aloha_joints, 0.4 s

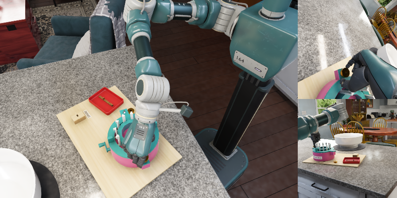R joints 105 26 -109 92 -101 51 -138, 608 29 108, -2 -5 -100, 85 52 -4, 20, tips 15 23 124, 15 71 126, 6 43 74, -10 40 66, -22 39 59. Torso joints 718. Base. Camera 785 282 721, -41 -52 -75, -78 62 -1
[1.835, 0.448, -1.902, 1.606, -1.764, 0.884, -2.416, 0.20, 0.015, 0.023, 0.124, 0.015, 0.071, 0.126, 0.006, 0.043, 0.074, -0.010, 0.040, 0.066, -0.022, 0.039, 0.059, 0.718, 0.000, 0.000, 0.000]

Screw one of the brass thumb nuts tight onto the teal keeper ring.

[1.847, 0.434, -1.915, 1.621, -1.816, 0.916, -2.298, 0.12, 0.015, 0.027, 0.124, 0.015, 0.063, 0.125, 0.006, 0.043, 0.074, -0.010, 0.040, 0.065, -0.022, 0.039, 0.059, 0.718, 0.000, 0.000, 0.000]
